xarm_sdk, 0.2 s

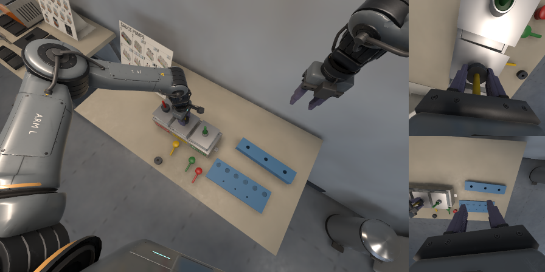R 570 -180 459, 1 0 -100, -2 -100 0, 46. L 527 230 162, 0 0 -100, -99 14 0, 42. Base. Head 19 69. Camera 213 18 866, 34 12 -93, 32 -95 0
right.set_servo_cartesian([569.8, -180.4, 459.2, -179.9, -0.3, -1.0])
right.set_gripper_position(412)
left.set_servo_cartesian([526.8, 229.8, 162.2, -180.0, -0.1, -98.3])
left.set_gripper_position(378)
base.move(0.0, 0.0, 0.0)
head.move(18.9, 68.6)

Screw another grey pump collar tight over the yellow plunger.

right.set_servo_cartesian([569.8, -180.4, 459.3, -179.9, -0.3, -1.0])
left.set_servo_cartesian([526.9, 230.1, 162.3, -179.9, -0.1, -99.8])
left.set_gripper_position(487)
base.move(0.0, -0.1, 0.0)
head.move(18.9, 68.5)
